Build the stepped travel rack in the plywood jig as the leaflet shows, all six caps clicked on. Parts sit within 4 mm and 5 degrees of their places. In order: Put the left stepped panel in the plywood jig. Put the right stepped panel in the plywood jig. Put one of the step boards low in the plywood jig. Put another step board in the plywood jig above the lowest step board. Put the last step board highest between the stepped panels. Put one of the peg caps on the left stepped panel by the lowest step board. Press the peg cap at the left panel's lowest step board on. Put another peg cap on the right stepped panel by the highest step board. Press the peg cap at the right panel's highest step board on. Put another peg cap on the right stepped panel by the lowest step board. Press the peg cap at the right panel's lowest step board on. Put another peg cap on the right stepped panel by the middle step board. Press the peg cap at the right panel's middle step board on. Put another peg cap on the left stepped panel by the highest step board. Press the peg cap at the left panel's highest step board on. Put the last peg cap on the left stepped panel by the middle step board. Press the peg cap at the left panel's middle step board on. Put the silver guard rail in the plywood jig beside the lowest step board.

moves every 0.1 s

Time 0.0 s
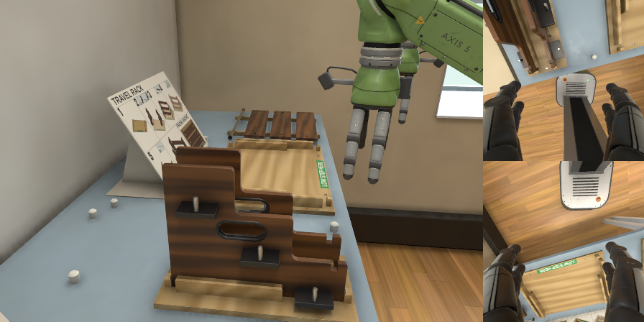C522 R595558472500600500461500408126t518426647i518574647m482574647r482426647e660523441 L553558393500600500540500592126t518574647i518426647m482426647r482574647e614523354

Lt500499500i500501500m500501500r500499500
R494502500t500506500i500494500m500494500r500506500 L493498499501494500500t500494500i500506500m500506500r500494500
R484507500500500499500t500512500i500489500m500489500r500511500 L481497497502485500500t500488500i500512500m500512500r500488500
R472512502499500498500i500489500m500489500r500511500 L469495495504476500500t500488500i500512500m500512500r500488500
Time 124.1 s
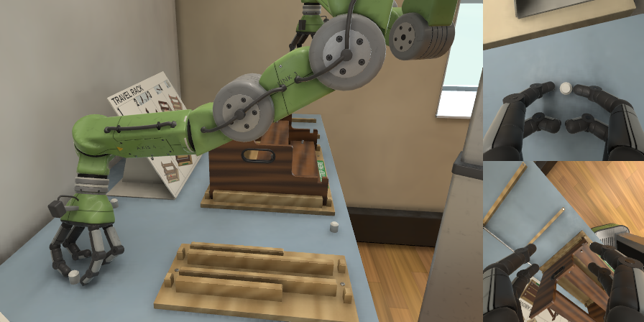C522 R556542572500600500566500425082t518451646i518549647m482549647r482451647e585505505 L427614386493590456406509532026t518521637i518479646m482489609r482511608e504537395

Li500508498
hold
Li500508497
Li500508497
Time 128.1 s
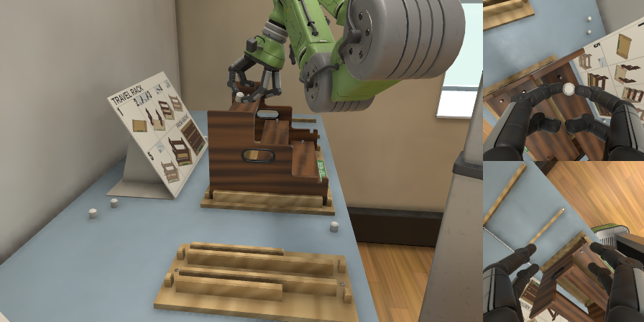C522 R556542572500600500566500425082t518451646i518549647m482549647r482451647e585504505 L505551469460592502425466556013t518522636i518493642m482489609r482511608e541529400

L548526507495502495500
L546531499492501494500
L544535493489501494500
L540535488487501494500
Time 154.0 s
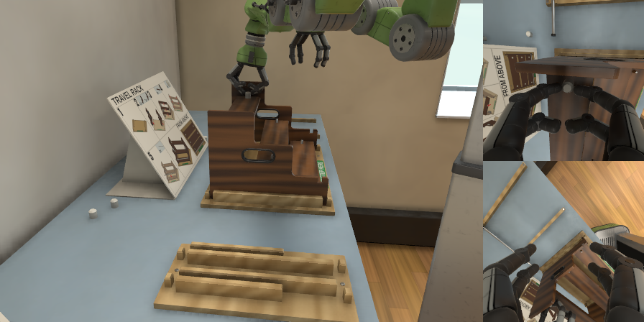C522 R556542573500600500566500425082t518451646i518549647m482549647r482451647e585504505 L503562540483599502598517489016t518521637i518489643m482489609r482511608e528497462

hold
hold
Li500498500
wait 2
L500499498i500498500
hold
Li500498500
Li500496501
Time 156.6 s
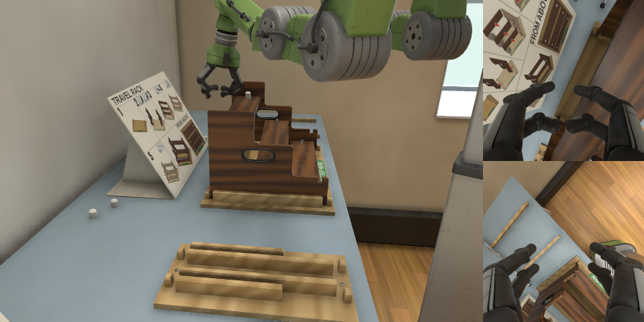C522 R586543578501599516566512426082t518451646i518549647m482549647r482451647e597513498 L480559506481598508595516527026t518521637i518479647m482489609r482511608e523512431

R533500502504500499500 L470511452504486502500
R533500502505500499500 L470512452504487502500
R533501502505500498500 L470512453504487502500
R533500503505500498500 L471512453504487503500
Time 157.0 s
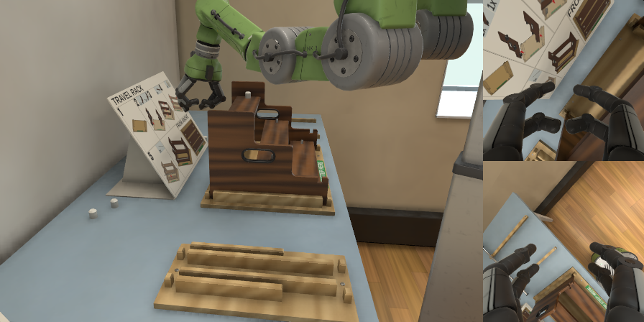C522 R600543579502597522566515427082t518451646i518549647m482549647r482451647e601516496 L468564486477597511587516546026t518521637i518479647m482489609r482511608e523520416

R533500503505500499500 L472512453505487504500
R531501502504500499500 L472512452505488504500
R527500502504500499500 L471512453505488504500
R521499501 L469513455505488504500
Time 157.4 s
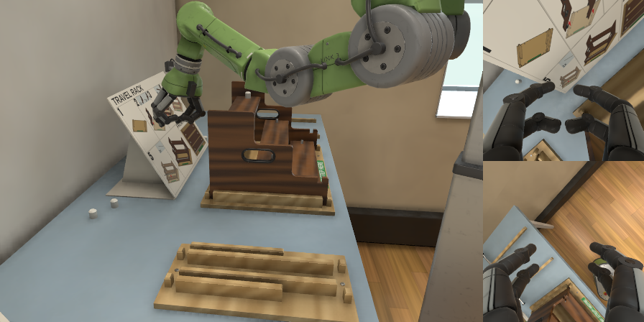C522 R613544581503596528566519428082t518451646i518549647m482549647r482451647e605518495 L456568467469594514577516562026t518521637i518479647m482489609r482511608e526527403

R515500501503500500500 L467515456504487504500
R508500500 L465515459504487504500
L464516462504487504500
L461518465504486503500
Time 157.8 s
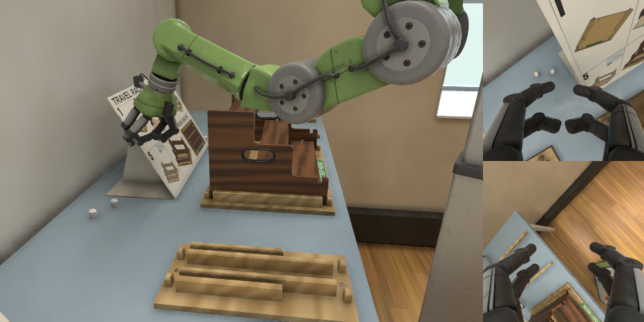C522 R617544582503595531566521428082t518451646i518549647m482549647r482451647e606519495 L441575450462592514563515576026t518521637i518479647m482489609r482511608e527532397

L459519468503486503500
L458519472503486503500
L458519476503486503500
L464516481502488503500
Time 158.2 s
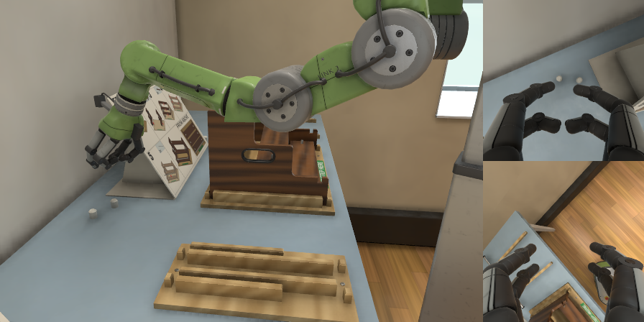C522 R617544582503595531566521428082t518451646i518549647m482549647r482451647e606519495 L423583438457590510546512588026t518521637i518479647m482489609r482511608e519534398

L473513487501492502500
L486506493500496501500
L495501498500498501500
Re500507505 Le500514500
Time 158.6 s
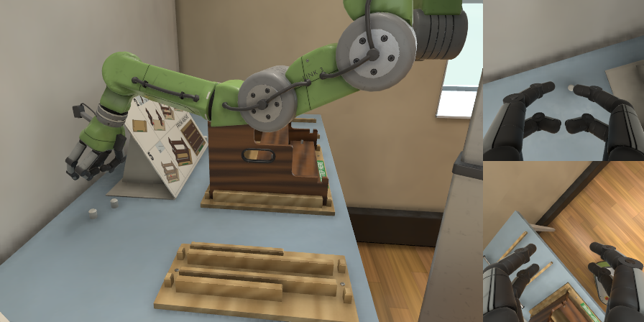C522 R616544582503595531566521428082t518451646i518549647m482549647r482451647e606519495 L416587434455589507539512591026t518521637i518479647m482489609r482511608e514534398

hold
hold
R500499499
hold
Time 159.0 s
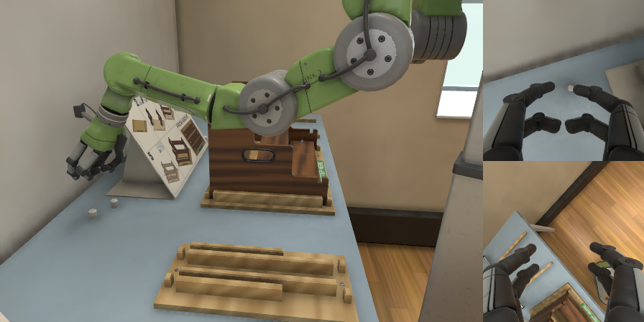C522 R617544582503595531566521428082t518451646i518549647m482549647r482451647e606521496 L416587434455589507538513591026t518521637i518479647m482489609r482511608e514536398

hold
R501499498
R500498497 L501500500
hold
L500500500
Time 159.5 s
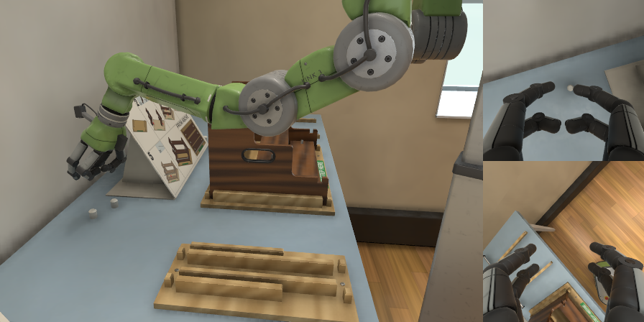C522 R616543581503595531566521428082t518451646i518549647m482549647r482451647e606521495 L416587434455589507538513591026t518521637i518479647m482489609r482511608e514536399

hold
hold
L501500499
R501505499 L501505499e499514500
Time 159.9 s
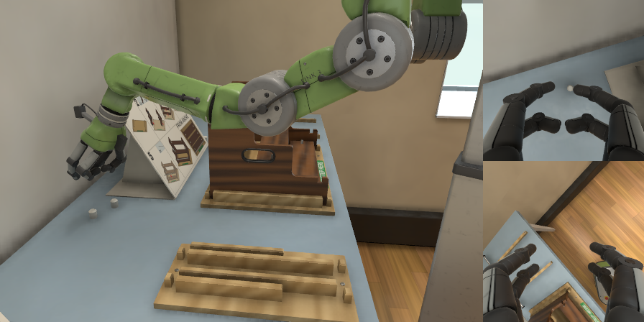C522 R616543581503595531566521428082t518451646i518549647m482549647r482451647e606521495 L416587435455589507538513591026t518521637i518479647m482489609r482511608e514536399

R501513499 L500513499e499522500
R500520499e499520500 L500521499e500524500
R500520499e499520499 L500521499e500521500
R500518498e499519500 L501518499e500519500
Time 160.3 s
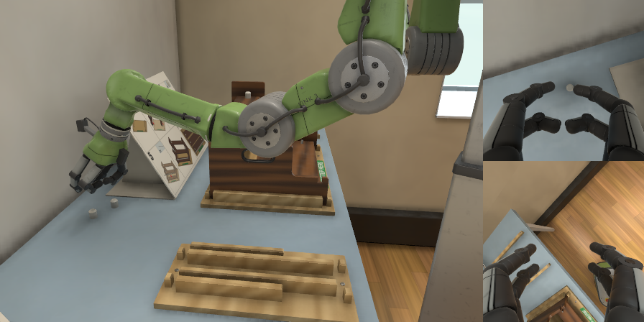C522 R616552581503595531566521428082t518451646i518549647m482549647r482451647e606528495 L416596435455589507539513591026t518521637i518479647m482489609r482511608e514546399

R501510498e500509500 L501510499e500512500
R501503499e500503501 L500502499
Re499501501 Le500499500
hold
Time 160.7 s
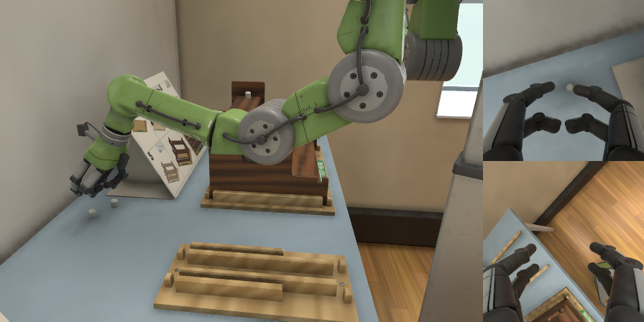C522 R616554581503595531566521428082t518451646i518549647m482549647r482451647e606531495 L416597434455589507538513591026t518521637i518479647m482489609r482511608e514549399

R500499499
hold
L501507500501501500500
L502517501502501499500
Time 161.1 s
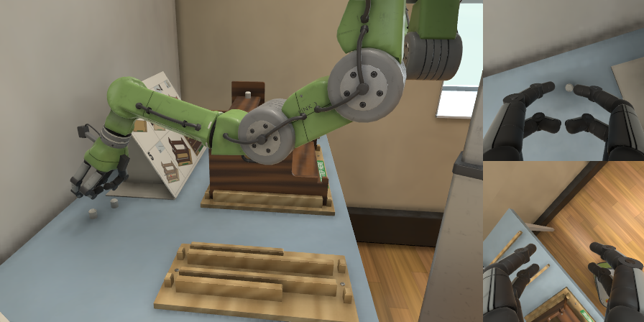C522 R616554581503595531566521428082t518451646i518549647m482549647r482451647e606531495 L416599435455589508539512591026t518521637i518479647m482489609r482511608e514549399

L502523502502501499500
L501522502
L501516501
L502507500
